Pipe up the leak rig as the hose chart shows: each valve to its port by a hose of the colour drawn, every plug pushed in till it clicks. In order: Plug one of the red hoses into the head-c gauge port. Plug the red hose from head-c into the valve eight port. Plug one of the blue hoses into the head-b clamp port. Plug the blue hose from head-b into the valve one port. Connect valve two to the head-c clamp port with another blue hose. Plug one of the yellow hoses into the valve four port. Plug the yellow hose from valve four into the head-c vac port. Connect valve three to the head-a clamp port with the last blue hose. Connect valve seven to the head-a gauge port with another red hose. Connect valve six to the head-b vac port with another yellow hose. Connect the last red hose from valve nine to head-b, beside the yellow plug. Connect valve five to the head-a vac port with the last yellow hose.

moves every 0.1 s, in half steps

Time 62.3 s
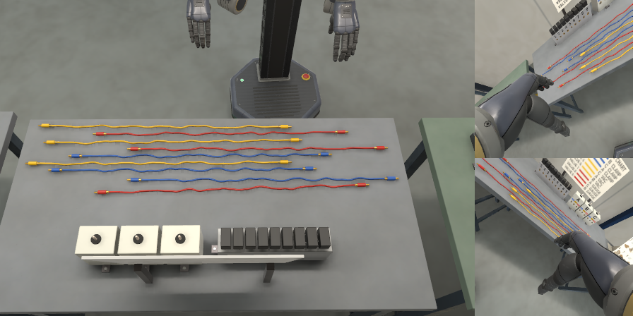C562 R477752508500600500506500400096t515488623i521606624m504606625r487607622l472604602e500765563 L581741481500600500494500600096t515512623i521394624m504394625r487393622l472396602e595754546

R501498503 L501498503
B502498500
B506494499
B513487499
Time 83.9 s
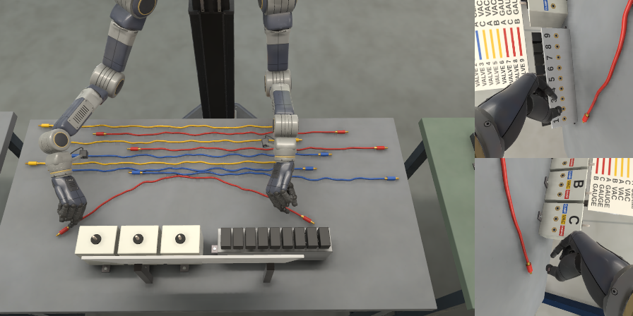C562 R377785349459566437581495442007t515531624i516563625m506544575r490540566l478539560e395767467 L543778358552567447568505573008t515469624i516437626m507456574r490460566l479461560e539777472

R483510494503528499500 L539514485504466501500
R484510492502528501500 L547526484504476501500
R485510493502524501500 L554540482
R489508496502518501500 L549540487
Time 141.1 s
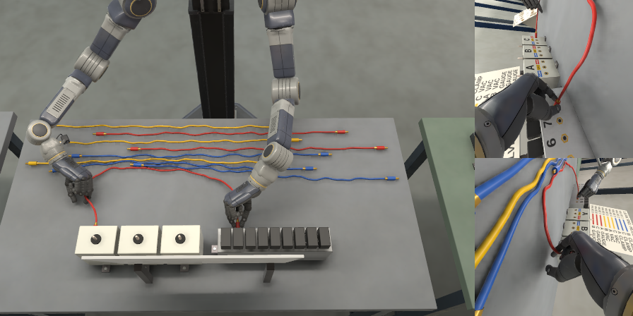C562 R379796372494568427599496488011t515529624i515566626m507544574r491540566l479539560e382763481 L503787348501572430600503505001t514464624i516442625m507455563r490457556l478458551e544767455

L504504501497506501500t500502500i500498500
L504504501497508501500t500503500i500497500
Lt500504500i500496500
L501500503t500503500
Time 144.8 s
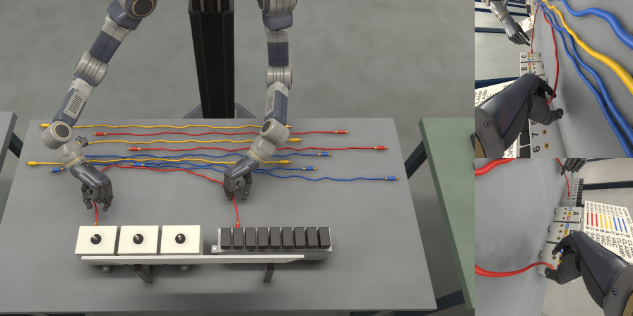C562 R398782361491568428599496484020t515523624i515571625m507544574r491540566l479539560e382761474 L505795373501569427600504505015t516475624i515432625m506458572r491460564l479461558e541780481

R503458509 L573506508500498500500m500499502
R504474506500502500500 L577502496500498500500i500500501
R503488503 L578502492500498500500r500499501
L577500492498496499500m500499501
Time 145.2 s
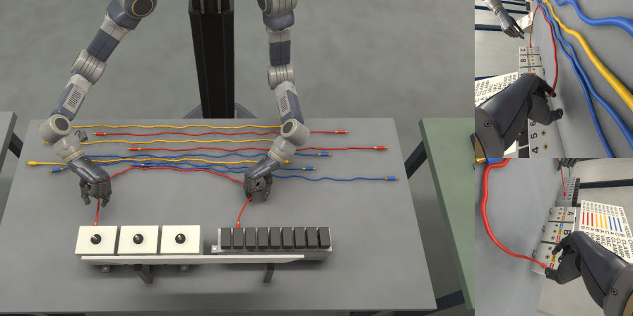C562 R399778362490568428598496482020t515523624i515571625m507544574r491540566l479539560e380760475 L521796372502568427600504506017t515475624i515429626m506457573r490460566l479461559e542779482

L563500494i500503500
L544498496500498500500i500503499
L512496496i500504499
L481494494500496500500
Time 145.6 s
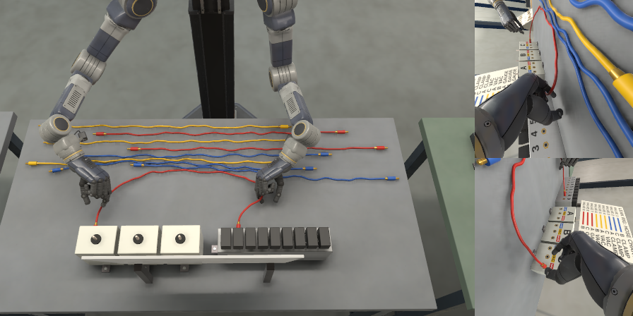C562 R398778362490568428598496482020t515523624i515571625m507544574r491540566l479539560e380760475 L528795371503568427600504507017t515475624i515430626m506457574r490460566l479461559e544779480

L454490491500494500500i501504499
L441484489500490500500
L443470487500488500500i500499500
L453456489497488501500
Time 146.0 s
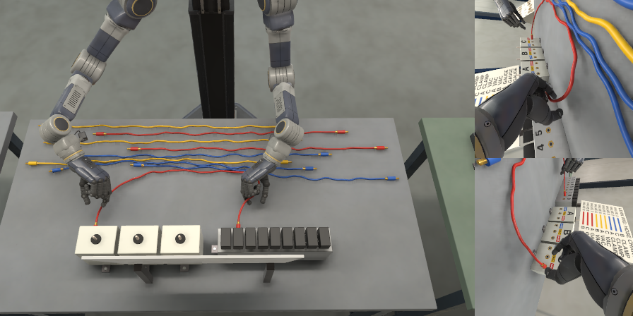C562 R399778362490568428598496482020t515523624i515571625m507544574r491540566l479539560e380760475 L516791368509568428599504515015t515475624i516433625m506456574r490460566l479461559e542779479

L469442492497490501500
L480438496500490500500
L491446497500492500500i499499501
L494460500
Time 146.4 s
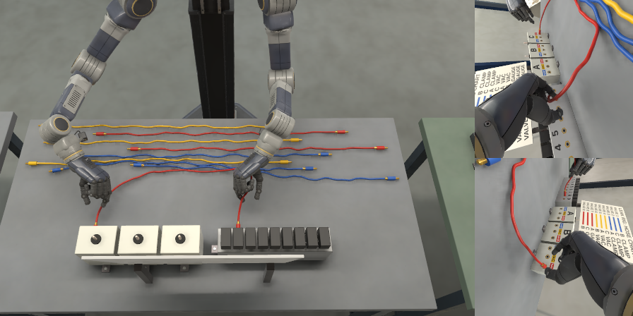C562 R399778362490568428598496482020t515523624i515571625m507544574r491540566l479539560e380760475 L512780366513568428598504521016t515475624i515432625m506456574r490460566l479461559e542777474

L499476502i499499500
L501490503
hold
Li499500500
hold
Lt500504500i500496500
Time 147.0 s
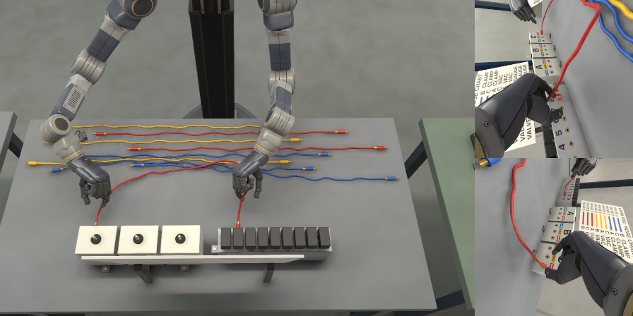C562 R398778362490568428598496482020t515523624i515571625m507544574r491540566l479539560e380760475 L512778366513568428598504522017t515475624i515431626m506456574r490460566l479461559e542777473

L497504503t500512500i500486499
L491510503t500517500i500478499m500500501
L482518504i500479498
L478522503i500484498
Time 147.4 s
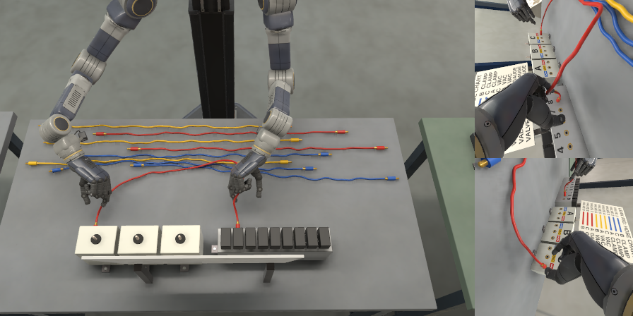C562 R399777362490568428598496482020t515523624i515571625m507544574r491540566l479539560e380760475 L510779367513568428598504522037t515488625i515416625m506456575r490460566l479461559e542777474

L479510506
L484494509
L492478512i500501501m500500499
L500470513i500507502
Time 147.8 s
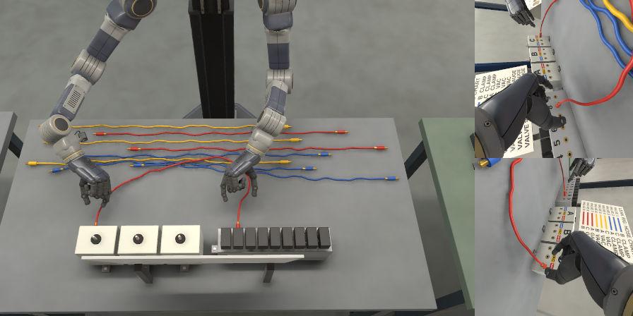C562 R398778362490568428598496482020t515523624i515571625m507544574r491540566l479539560e380760475 L506779368513568428598504522047t515493624i515404624m506456575r490460566l479461559e541778475

L505472510i500509502
L506478506
hold
hold
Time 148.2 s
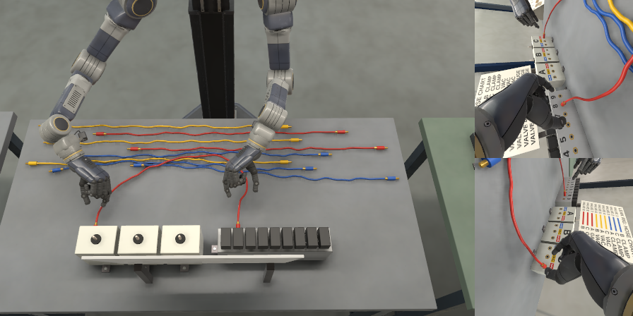C562 R398778362490568428598496482020t515523624i515571625m507544574r491540566l479539560e380760475 L507775369513568428598504522043t515493624i515413626m506456574r490460566l479461559e541777474

hold
R508498513t500504500i500495500 L503506505t500492500i500508500
R515498524 L505516510t500489500i500511500
R525500540499506502500t500504500i500495500 L509532518499502502500t500489500i500511500
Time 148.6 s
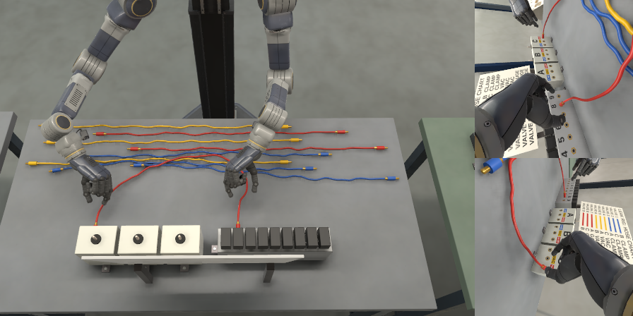C562 R399778364490568428598496482017t515525624i515569625m507544574r491540566l479539560e381761477 L507776370513568428598504521037t515489624i515417626m506456574r490460566l479461559e541778475

R532500549499514502500t500503500i500495500 L511546523499504502500t500491500i500510500
R534500549500524500500t500503500 L511554523500506500500t500493500i500505500
R534500545500534500500t500501500i500499500 L511556518500506500500t500498500i500504500
R530500537500538500500t501504499i501495498m500499499l500500499 L515556511500506500500t500501500
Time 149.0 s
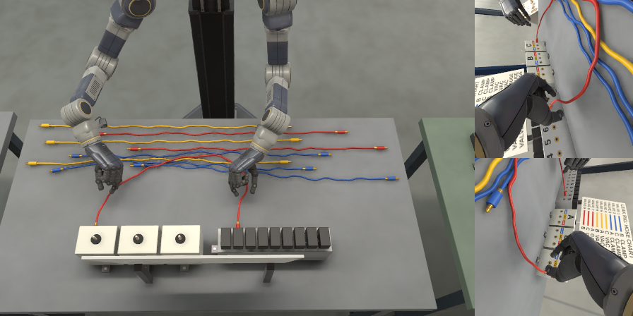C562 R406778374477568430594496466010t515529624i515564626m507544574r491540566l479539560e389770488 L509788374510568427598504518020t515478624i515428626m506456574r490460566l479461559e540780484

R527500532500538500500t500502500i500499500m500499500l499500500 L521554507500506500500t500496499i500508499r500500499
R526502530500538500500t500503499i500495499m500500499l500500499 L535536501500508500500t500498500i500501500r500501500
R523502531500538500500t500508498i501491498m500500497r499500498l500500498 L551518498500508500500t500494499i500505499r500500499
R523502531500538500500t500500501i500502501m499500500r499500501l501500500 L559506494500506500500t500501500i500497500r500500501
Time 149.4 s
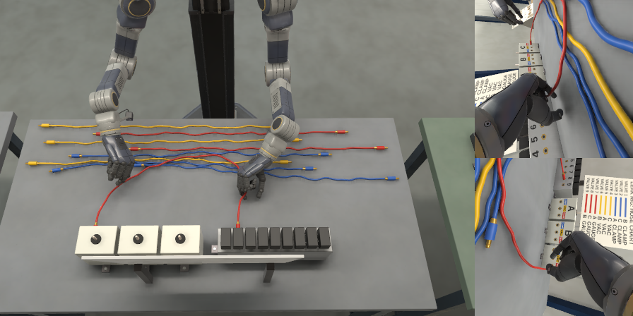C562 R411779381459568439580496441003t515533623i516558624m507544573r490540565l479539559e404777494 L516796374506568427599504512016t515475624i515432625m506456574r490460566l479461559e540780486

R522504528499540502500i499505501r500500501l500500501 L561502493500506500500t500501500
R520506528501540503500m500500502 L561500493500506500500
R520506528502538501500 L559498494500506500500
R518506527500538500500 L546498496
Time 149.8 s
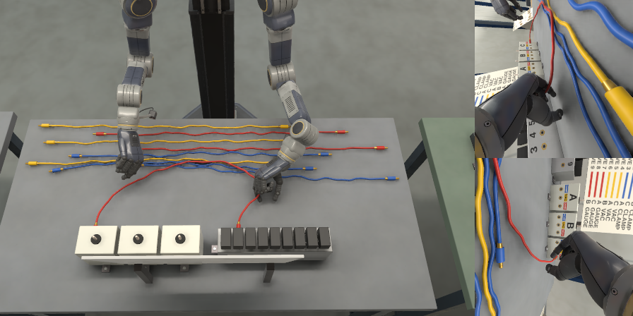C562 R415780388443568454560496420007t515531625i515562625m506544574r490540566l478539559e418781497 L529797372503568427600505508019t515476624i515428625m506456574r490460566l479461559e543779482

R518508527499540502500 L528498499
R520510528499540502500 L514500503i499502500
R520512528499538502500 Li499503500
R518514527500538500500
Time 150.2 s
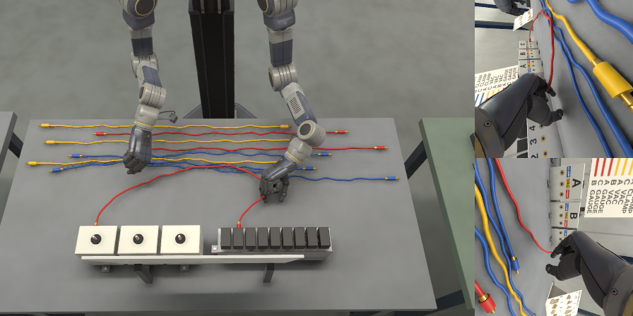C562 R419782394432568472534496406007t515531625i515563625m506544574r490540566l478539560e420781497 L532797372502568427600504507020t515476624i514427626m506456574r490460566l479461559e544779481

R518516527500538500500 Li500505499m499501500
R518520527500536500500
R517520525500530500500e481494462 Li501506499
R513516519499522502500e486496472
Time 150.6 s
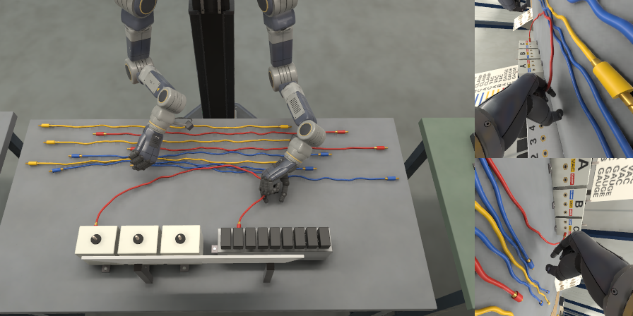C562 R423787400427568491509496401007t515531625i515563625m506544574r490540566l478539560e416780490 L532797372503568427600504508019t515476624i515428625m506456575r490460566l479461559e544779481

R508510515499514502500e493498483 Li500506500
hold
L503498505
hold
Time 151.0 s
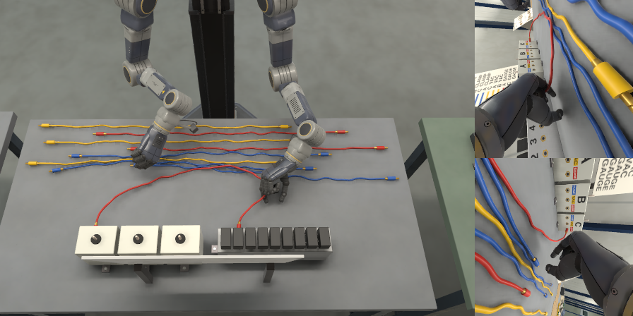C562 R423788401426567495503496400007t515531625i515563625m506544574r490540566l478539560e416780488 L532797372503568427600504508019t515476624i515429626m506457574r490460566l479461559e544779481

hold
R493504502 Li501507499m501500500
R485508501501500498500
R474512502
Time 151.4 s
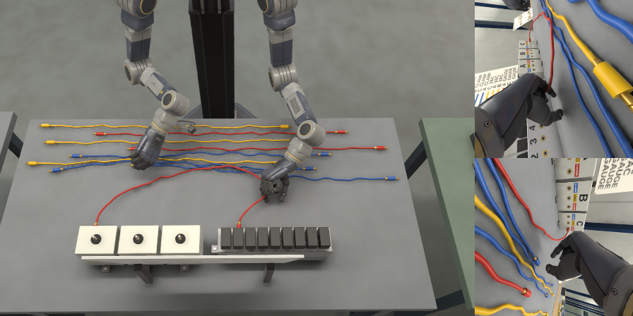C562 R421790401427568495503496400007t515531625i515563625m506544574r490540566l478539560e417780490 L532797372503568427600504508018t515476624i515430626m507457574r490460566l479461559e544779481

R468514502
R468520502
R472522503 Li500505499m499499500
R482526503
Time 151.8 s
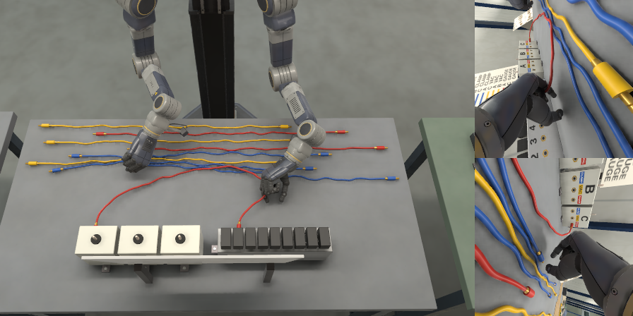C562 R414794401427568495503496400007t515531625i515563625m506544574r490540566l478539560e422782498 L532797372503568427600504508018t515476624i515431625m506457574r490460566l479461559e544779481

R493528502
R499520502 Li500504499
R501510503
R502506507501500498500
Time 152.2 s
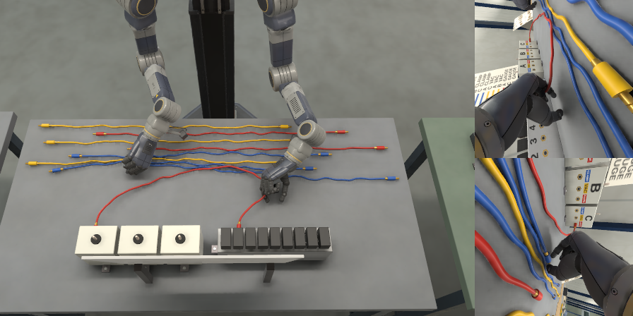C562 R414798401427568495503496400007t514531625i515563625m506544574r490540566l478539560e425782501 L532796372503568427600504508018t515476624i515431625m506456574r490460566l479461559e544779481

R503504511 Li500503499
R509502511t502498500
R518502510t503498500
R531502508t503497500 Li499503500
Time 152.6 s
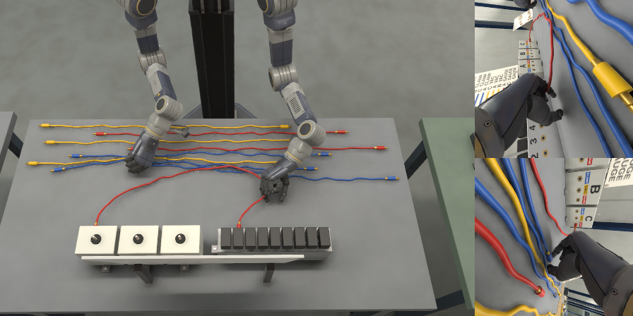C562 R416798403427568495503496400007t513531624i515563625m506544574r490540566l478539560e427782502 L532796372503568427600504508018t515476624i515431625m506456574r490460566l479461559e544779481

R540502505500500500500t504498500i500499500 Li499502500m500501500
R539502504
R530504504
R518506504t505500501
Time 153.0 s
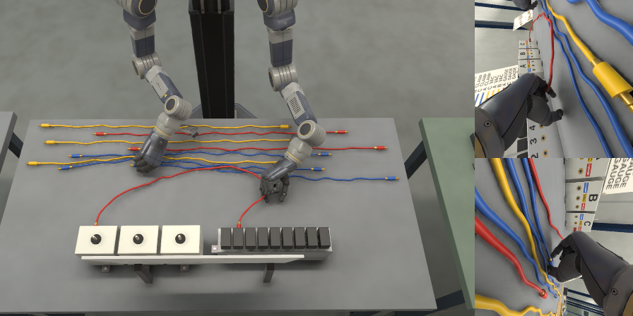C562 R423798403427568495503496400008t513530624i515563625m506544574r490540566l478539560e422782498 L532797372503568427600504508018t515476624i515430625m506456575r490460566l479461559e544779481

R509508503
R505510504
Rt506500500 Lm499500499
Rt507500500
hold
Rt505504500i501495500 Li500502500m500501499
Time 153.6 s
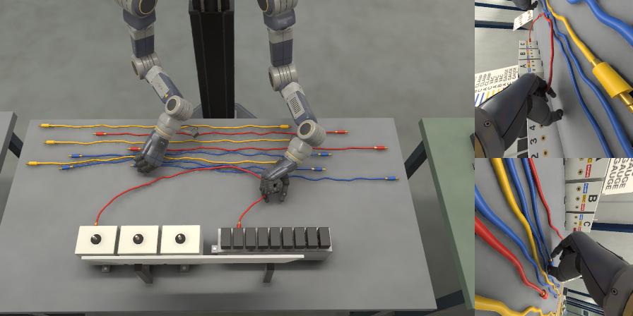C562 R423798403427568495503496400008t513530624i515563625m506544574r490540566l478539560e422781497 L532796372503568427600504508018t515476624i515431625m506456574r490460566l479461559e544779481

Rt503505500
Ri501494500
Rt502505500i501492499
Rt502505500i501492499
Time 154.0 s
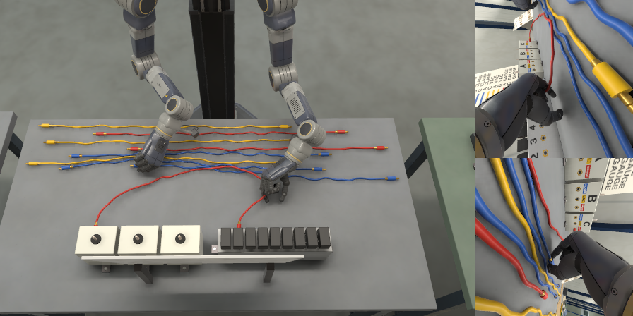C562 R423798403427568495503495400004t513534624i515561627m506544574r490540566l478539560e422781497 L532797372503568427600504508018t515476624i515430625m506456574r490460566l479461559e544779481

Rt502505500i501491499
Rt502500500
Rt502505498i501491497
Rt502509497i502487495m500500497r500500497l501500497
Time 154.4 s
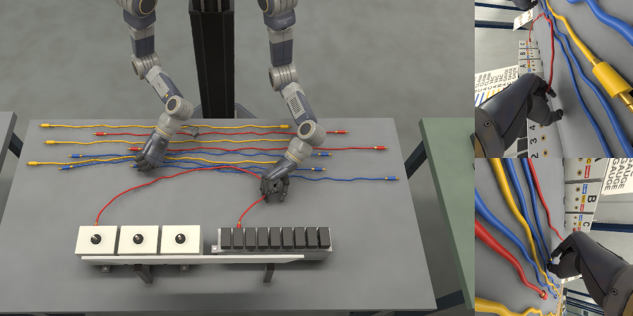C562 R423798403427568494503495400002t513535625i515560627m506544574r490540566l478539560e422781497 L532796372503568427600504508018t515476624i515430625m506456574r490460566l479461559e544779481

R503510505t502511497i502486495
R498508499503496499500m500500497r500500497
R493504489504492501500m500500497r500500497l501500498
R482494471503486503500i502487496m500500497l500500498 Lm500501499
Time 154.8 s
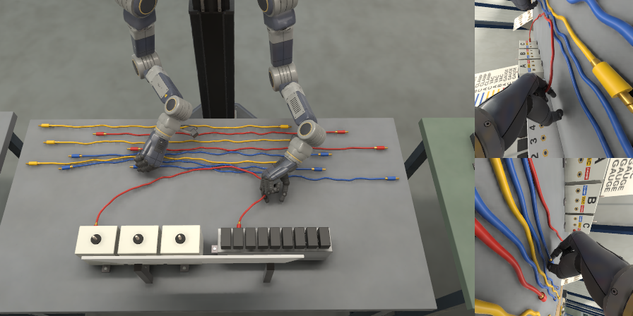C562 R423798402427568493505495400000t514535624i516558626m507544571r490540563l479539557e422782497 L532796372503568427600504508018t515476624i515430625m506456574r490460566l479461559e544779481

R470482450500478506500i502489497m500500497r500500497l500500498e472496478
R465468435499472510500m500500497r500500497l500500498
R466462430498468512500
R472466425496468511500i502489496m500500497r500501497l500501498
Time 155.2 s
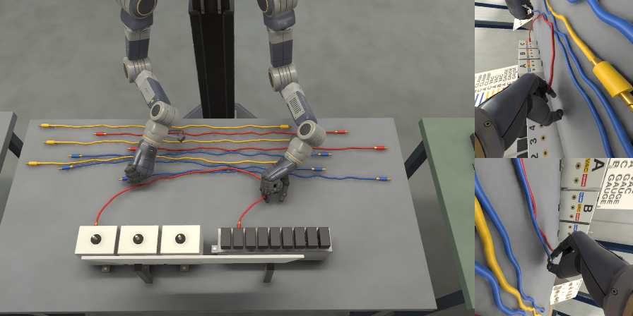C562 R416792387425562478525497403001t514535625i516557627m507544567r491540559l479539554e414780491 L532797372503568427600504508018t515476624i515431625m506457574r490460566l479461559e544779481

R481472424495470509500
R496482431496470505500m500500497l500501498
R513490443497470501500m500501498r499501499l500501499
R522496459498466499500 Li500501499
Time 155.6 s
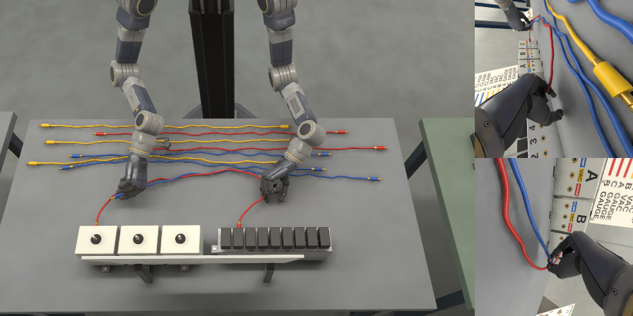C562 R415788372429558461546497411001t514535625i517557626m507544564r490541557l479541552e405776482 L532797372503568427600504508018t515476624i515431625m506457574r490460566l479461559e544779481

R525500470498464499500e467484491
R522504478501464498500r500502499l500501499e462482494
R521506482501464496500e458480492
R520504484501462498500e453476491
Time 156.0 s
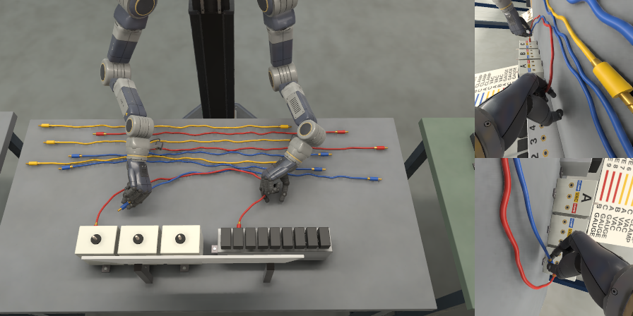C562 R420789365442559444568496427001t514535625i517557626m507545563r490543556l478542551e397773480 L532796372503568427600504508018t515476624i515431625m506456574r490460566l479461559e544779481

R520502485501462498500e446466484 Li500500501
R520498485501464498500e440456478
R521496488498464499500t503510497i501490497e434444472
R523496489498464499500t503511497e430432464
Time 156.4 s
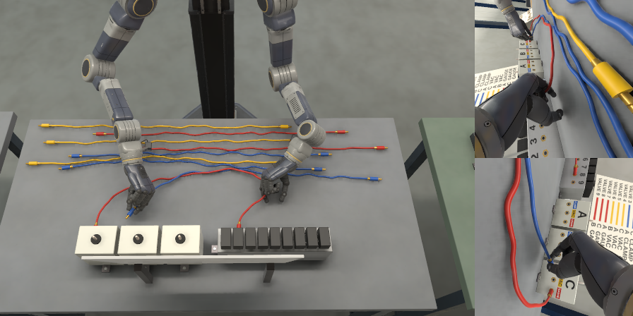C562 R425789361460559430585496448001t514535625i517557626m507545563r490543556l478542551e385764476 L532796372503568427600504508018t515476624i515429626m506457574r490460566l479461559e544779481

R524496491500464500500e431414454
R526496492500464500500i501489496e435394442
R530498493500462500500t501511497m500500499e442364426 Lm499500499
R537498496501462498500e466332400
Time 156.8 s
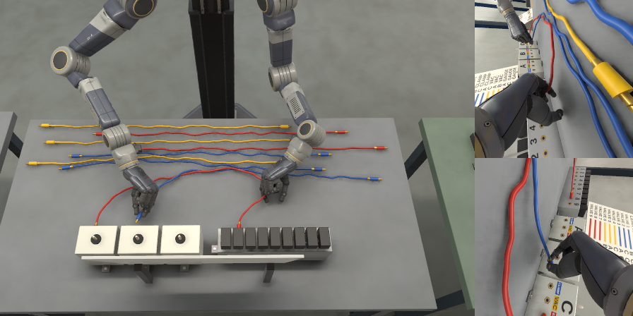C562 R430789358478558422595496470001t515535625i516557626m507545563r490543556l478542551e371742465 L532796372503568427600504508018t515476624i515429626m506457574r490460566l479461559e544779481

R540496494499466497500e506310382
R543494491498470499500t501510497i501491497e545334384 Li499502499
R549492491500472500500t501511497i502490497
R537496489502482501500t501510497i502491497 Li499502499m500501500
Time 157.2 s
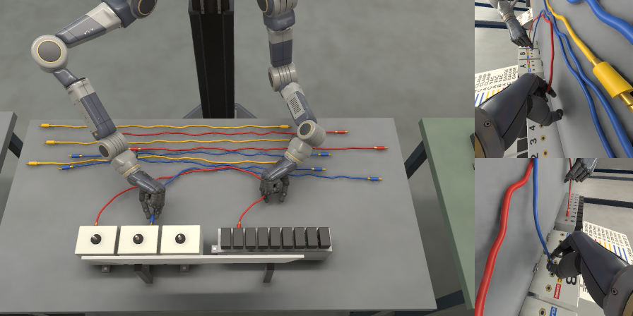C562 R439789356498558418600496494001t515535625i516557626m507545562r490543556l478542551e376710444 L532797372503568427600504508018t515476624i515430625m506456574r490460566l479461559e544779481

R521498488t501507498i501494498m500500501r500499501l501499501
R509498491500498500500t501506498m500499503r500499502l501499502
R504498493m500499504r500499503l501499503
Rr500499503
